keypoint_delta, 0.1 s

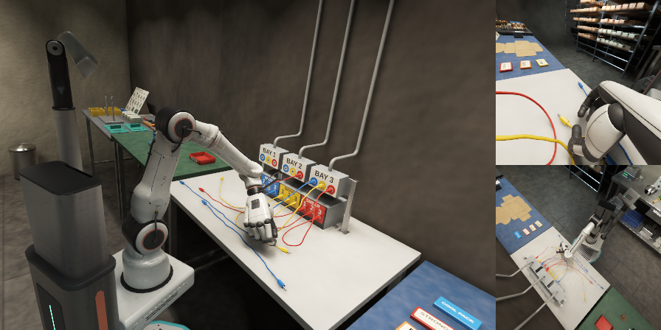R 163 652 927, 46 88 -10, -18 -2 -98, 9, tips 24 45 155, 25 89 157, 9 61 105, -14 57 94, -30 55 85. Base. Camera 686, 3 35 94, 100 -9 0

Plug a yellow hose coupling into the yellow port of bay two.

R501503500499500495501500504t500500500i500499500m500501500r500500500l501500500 B500500500
